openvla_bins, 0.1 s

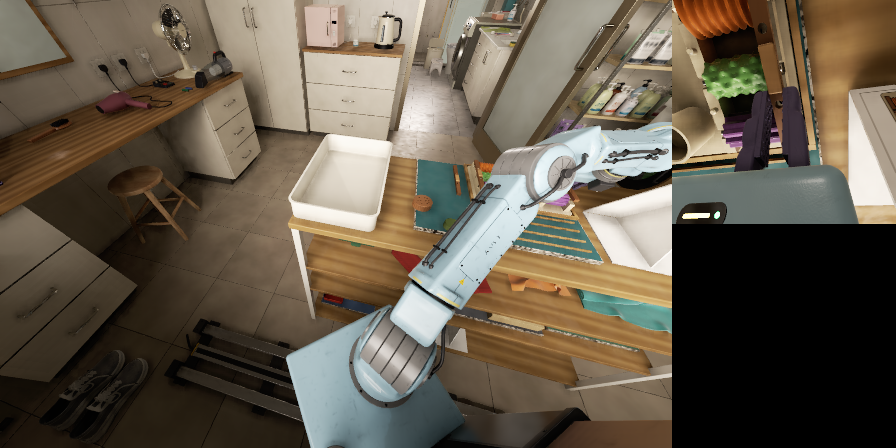R 698 -113 657, 12 25 96, 97 19 -17, 11. Base. Camera 493, 0 -66 -75

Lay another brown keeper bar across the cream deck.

128 129 129 128 128 128 0 128 128 128
